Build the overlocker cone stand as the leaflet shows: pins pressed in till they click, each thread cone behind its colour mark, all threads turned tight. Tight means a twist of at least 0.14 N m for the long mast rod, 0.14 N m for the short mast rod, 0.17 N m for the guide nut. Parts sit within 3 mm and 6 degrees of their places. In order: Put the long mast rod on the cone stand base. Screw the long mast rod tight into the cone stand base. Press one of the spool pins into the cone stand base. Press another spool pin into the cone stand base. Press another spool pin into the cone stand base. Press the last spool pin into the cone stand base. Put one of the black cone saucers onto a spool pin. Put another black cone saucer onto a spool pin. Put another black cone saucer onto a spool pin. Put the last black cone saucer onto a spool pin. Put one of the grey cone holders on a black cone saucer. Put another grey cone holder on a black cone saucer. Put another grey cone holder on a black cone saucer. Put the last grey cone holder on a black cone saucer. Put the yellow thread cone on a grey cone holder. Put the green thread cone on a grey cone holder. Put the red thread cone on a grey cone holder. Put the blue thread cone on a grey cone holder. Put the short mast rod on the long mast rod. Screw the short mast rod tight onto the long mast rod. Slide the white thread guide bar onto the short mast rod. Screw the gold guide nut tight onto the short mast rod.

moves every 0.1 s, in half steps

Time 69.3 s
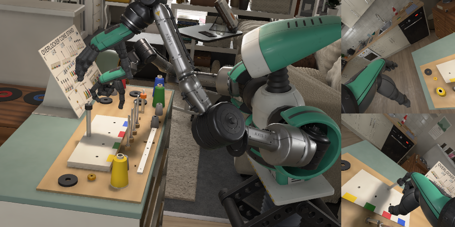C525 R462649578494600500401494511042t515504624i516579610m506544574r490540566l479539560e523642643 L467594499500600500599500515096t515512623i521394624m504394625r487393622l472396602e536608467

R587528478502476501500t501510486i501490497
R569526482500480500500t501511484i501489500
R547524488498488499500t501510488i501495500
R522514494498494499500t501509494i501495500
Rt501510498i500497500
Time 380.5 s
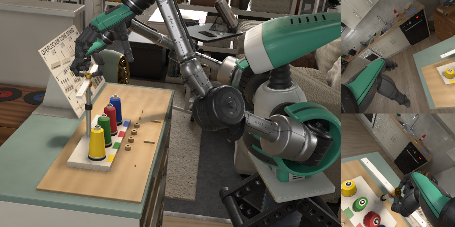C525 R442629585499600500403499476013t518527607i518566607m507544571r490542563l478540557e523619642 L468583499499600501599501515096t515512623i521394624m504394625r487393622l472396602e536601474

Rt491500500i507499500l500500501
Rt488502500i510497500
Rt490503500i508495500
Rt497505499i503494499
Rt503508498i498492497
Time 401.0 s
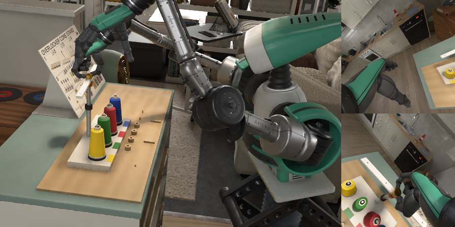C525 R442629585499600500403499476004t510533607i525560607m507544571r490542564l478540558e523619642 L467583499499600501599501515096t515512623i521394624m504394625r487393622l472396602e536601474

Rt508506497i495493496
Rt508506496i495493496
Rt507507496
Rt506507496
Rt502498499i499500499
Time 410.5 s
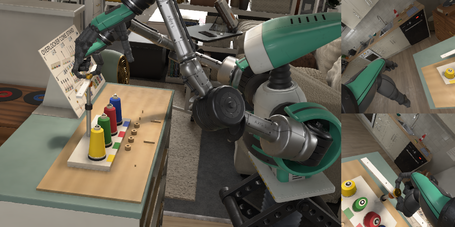C525 R442629585499600500403499476003t508533607i527559607m507544571r490542564l478540558e523619642 L467583499499600501599501515096t515512623i521394624m504394625r487393622l472396602e536601474

Rt508506497i495493496
Rt508506497i495493496
Rt508506497i495493496
Rt508506496i496493496
Rt507507496
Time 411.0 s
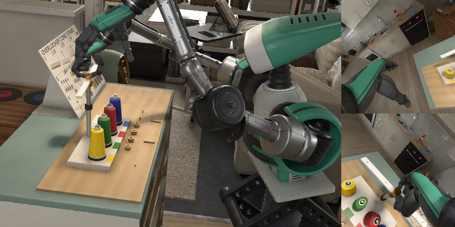C525 R442630585499600500403499476006t515532607i519562607m507544571r490542564l478540558e523619642 L468583499499600500599501515096t515512623i521394624m504394625r487393622l472396602e536601474

Rt506507496
Rt503498500i499500500
Rt502497499i499504500
Rt502496499i499505500
Rt499497499i501504499
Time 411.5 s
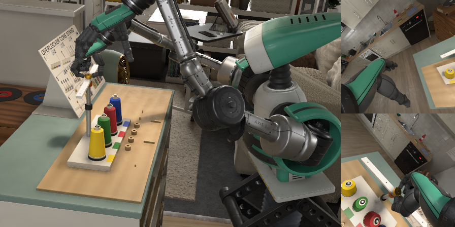C525 R442630585499600500403499476012t518527607i518566607m507544571r490542564l478540558e523619642 L468583499499600501599501515096t515512623i521394624m504394625r487393622l472396602e536601474

Rt494499500i506501500
Rt489502500i510498500
Rt488503500i510496500
Rt493504500i505495499
Rt500507499i499492498
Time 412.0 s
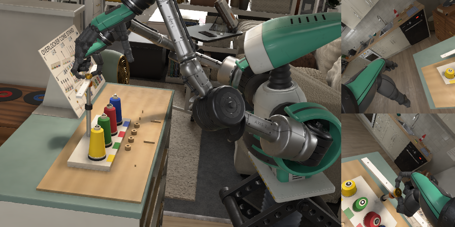C525 R442630585499600500403499476008t505530607i529562606m507544571r490542564l478540558e523619642 L468583499499600501599501515096t515512623i521394624m504394625r487393622l472396602e536601474

Rt506510498i496490497
Rt507510498i495491497
Rt507506498
Rt507505498
Rt508505497i495493496
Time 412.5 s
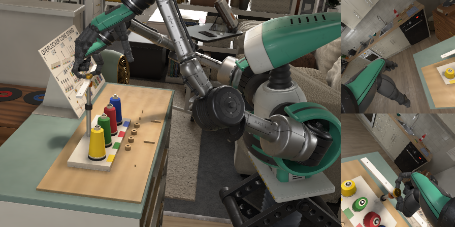C525 R442630585499600500403499476003t509533607i527559607m507544571r490542564l478540558e523619642 L467583499499600501599501515096t515512623i521394624m504394625r487393622l472396602e536601474

Rt508506497i495493496
Rt508506497i494493496
Rt508506496i495493496
Rt508506496
hold
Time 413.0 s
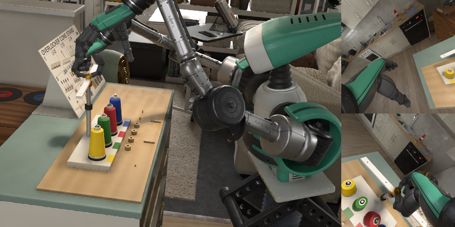C525 R442630585499600500403499476006t516532607i518561607m507544571r490542564l478540558e523619642 L468583499499600500599501515096t515512623i521394624m504394625r487393622l472396602e536601474

Rt505507496i501493497
Rt502497499i500502500
Rt501496499i499505500
Rt500496500
Rt496499500i504503500
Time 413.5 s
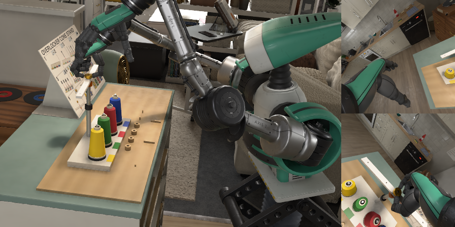C525 R442630585499600500403499476013t517527607i518566607m507544571r490542564l478540558e523619642 L468583499499600501599501515096t515512623i521394624m504394625r487393622l472396602e536601474

Rt491501500i509499500
Rt488502500i511496500
Rt491503500i507495500
Rt498505500i502494499
Rt504509498i497492497
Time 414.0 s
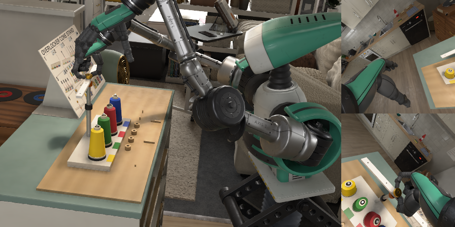C525 R442630585499600500403499476006t506531607i529560607m507544571r490542564l478540558e523619642 L467583499499600501599501515096t515512623i521394624m504394625r487393622l472396602e536601474

Rt507511497i495490496
Rt507507498i495492497
hold
Rt507506497i494493496
Rt507506497
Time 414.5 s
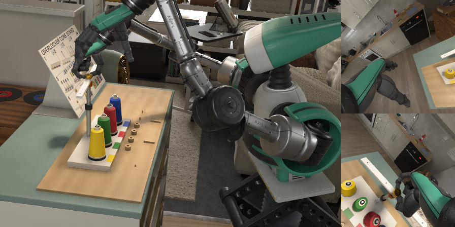C525 R442630585499600500403499476004t509533607i525560607m507544571r490542564l478540558e523619642 L467583499499600501599501515096t515512623i521394624m504394625r487393622l472396602e536601474

Rt508506496i495493495
Rt508506496i496493496
Rt508506496i496493496
Rt507507496
Rt506507496
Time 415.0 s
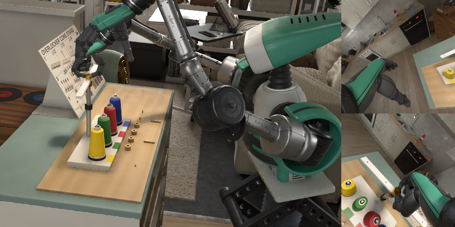C525 R442630585499600500403499476006t517531607i518561607m507544571r490542564l478540558e523619642 L468583499499600500599501515096t515512623i521394624m504394625r487393622l472396602e536601474

Rt502498500i499501500
Rt501496499i499504500
Rt501496499i499505500
Rt498498499i502503499
Rt493500500i507500500
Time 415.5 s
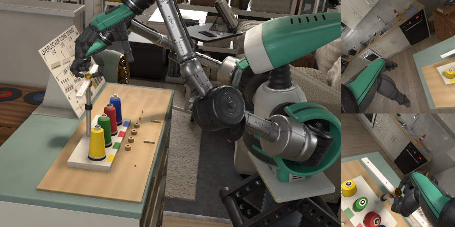C525 R442630585499600500403499476013t516527607i519566607m507544571r490542564l478540558e523619642 L468583499499600501599501515096t515512623i521394624m504394625r487393622l472396602e536601474

Rt489502500i511497500
Rt489503500i510496500
Rt495504500i504495499
Rt501507499i498493498
Rt506510498i495490497
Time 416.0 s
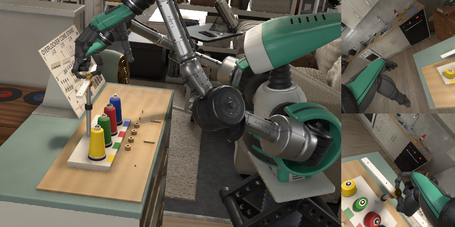C525 R442630585499600500403499476004t506532607i528560606m507544571r490542564l478540558e523619642 L467583499499600501599501515096t515512623i521394624m504394625r487393622l472396602e536601474

Rt507508498i495492497
Rt507507498
Ri495493496
Rt507506497i495493496
Rt508506497i495493496
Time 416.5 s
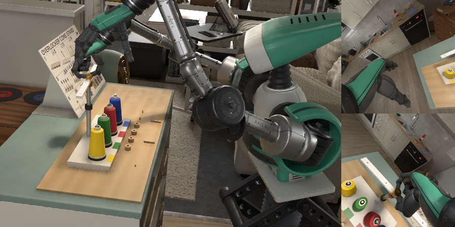C525 R442630585499600500403499476004t510533607i524560607m507544571r490542564l478540558e523619642 L467583499499600501599501515096t515512623i521394624m504394625r487393622l472396602e536601474

Rt508506496i495493496
Rt508506496
Rt507507496i497493496
Rt506507496
Rt503498500i499500500
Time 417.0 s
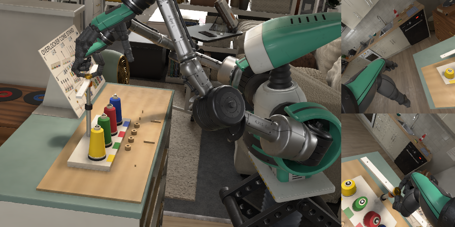C525 R442630585499600500403499476006t517531607i518561607m507544571r490542564l478540558e523619642 L468583499499600500599501515096t515512623i521394624m504394625r487393622l472396602e536601474

Rt502497499i500503500
Rt501496499i499505500
Rt500497499i501504499
Rt495499500i505501500
Rt490501500i509498500
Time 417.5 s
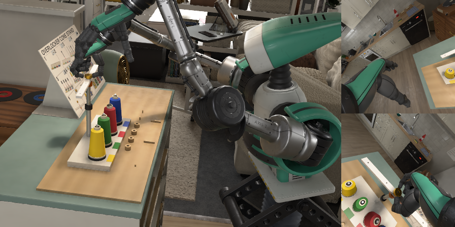C525 R442630585499600500403499476013t515527607i521566607m507544571r490542564l478540558e523619642 L468583499499600501599501515096t515512623i521394624m504394625r487393622l472396602e536601474

Rt488503500i510496500
Rt492504500i506495500
Rt499506499i501494499
Rt505509498i496491497
Rt507510498i495490497
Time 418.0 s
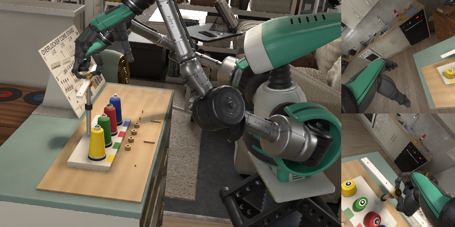C525 R442630585499600500403499476003t507533606i528559606m507544571r490542564l478540558e523619642 L467583499499600501599501515096t515512623i521394624m504394625r487393622l472396602e536601474

Rt507507499i496492497
Rt507506498i495493496
Rt508506497
Ri495493496
Rt508506497i495493496
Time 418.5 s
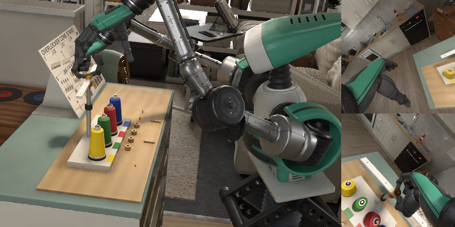C525 R442630585499600500403499476004t511533607i524560607m507544571r490542564l478540558e523619642 L467583499499600500599501515096t515512623i521394624m504394625r487393622l472396602e536601474

Rt508506496
Rt508506496i496493496
Rt507507496
hold
Rt502497500i499502500
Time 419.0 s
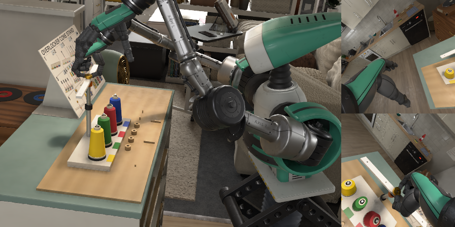C525 R442630585499600500403499476006t517531607i518561607m507544571r490542564l478540558e523619642 L468583499499600500599501515096t515512623i521394624m504394625r487393622l472396602e536601474

Rt501496499i499505500
R501500496
Rt497498500i503503500
Rt492500500i508499500
Rt489502500i511497500
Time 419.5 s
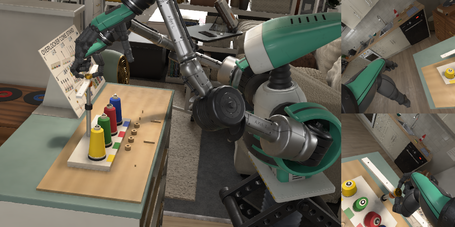C525 R442630585499600500403499476012t512527607i523566607m507544571r490542564l478540558e523619642 L468583499499600501599501515096t515512623i521394624m504394625r487393622l472396602e536601474

Rt490503500i508495500
Rt496505500i503494499
Rt502508499i497492498
Rt506510497i495491496
Rt507508498
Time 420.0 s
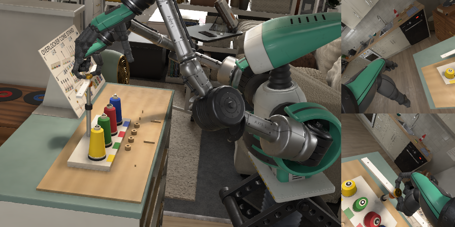C525 R442630585499600500403499476003t507533607i527559607m507544571r490542564l478540558e523619642 L467583499499600501599501515096t515512623i521394624m504394625r487393622l472396602e536601474

Rt507506498
Rt507506497i495493496
Rt508506497
Rt508506497i495493496
Rt508506496i496493496
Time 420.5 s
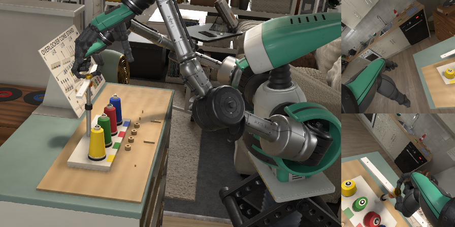C525 R442630585499600500403499476005t512532607i523561607m507544571r490542564l478540558e523619642 L467583499499600500599501515096t515512623i521394624m504394625r487393622l472396602e536601474

Rt508506496i496493496
Rt507507496
Rt506507496
Rt502498500i499500500
Rt502497499i499503500
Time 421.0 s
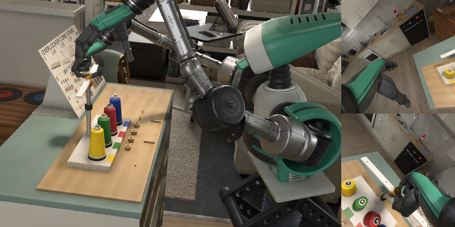C525 R442630585499600500403499476008t517530608i518562607m507544571r490542564l478540558e523619642 L468583499499600500599501515096t515512623i521394624m504394625r487393622l472396602e536601474

Rt501496499i499505500
Rt499498499i501503499
Rt494499500i506501500
Rt489501500i510498500
Rt488503500i510496500
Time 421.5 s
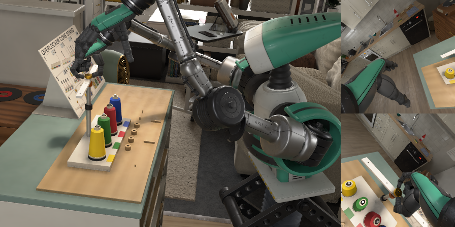C525 R442630585499600500403499476012t510528607i526565607m507544571r490542564l478540558e523619642 L468583499499600501599501515096t515512623i521394624m504394625r487393622l472396602e536601474

Rt493504500i505495499
Rt501507499i500493498
Rt506510498i496491497
Rt507510498i495491497
Rt507507498
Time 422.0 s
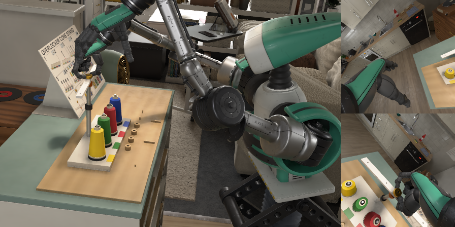C525 R442630585499600500403499476003t507534607i528560607m507544571r490542564l478540558e523619642 L467583499499600501599501515096t515512623i521394624m504394625r487393622l472396602e536601474

hold
Rt508505497i495493496
Rt508506497i494493496
Rt508506497i494493496
Rt508506496i495493496
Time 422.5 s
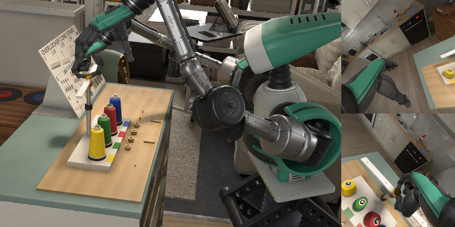C525 R442630585499600500403499476005t513532608i522561607m507544571r490542564l478540558e523619642 L467583499499600500599501515096t515512623i521394624m504394625r487393622l472396602e536601474

Rt508507496
hold
Rt505507496
Rt502497499i499502500
Rt501496499i499505500
